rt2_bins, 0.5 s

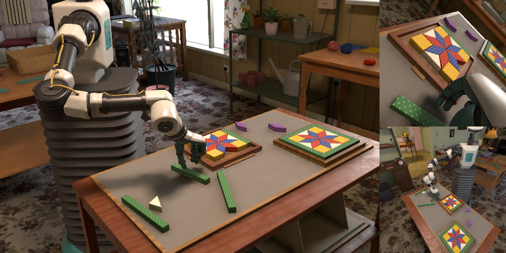R 403 -423 61, 0 0 -100, 64 77 0, 32, tips 15 23 124, 24 71 125, 6 70 125, -10 40 66, -21 39 60. Base. Camera 486 -1479 656, -7 91 -41, 100 5 -5

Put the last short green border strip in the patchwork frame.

0 127 127 127 128 128 127 169 128 128 128 128 128 128 128 128 128 128 128 128 128 128 128 128 128 128
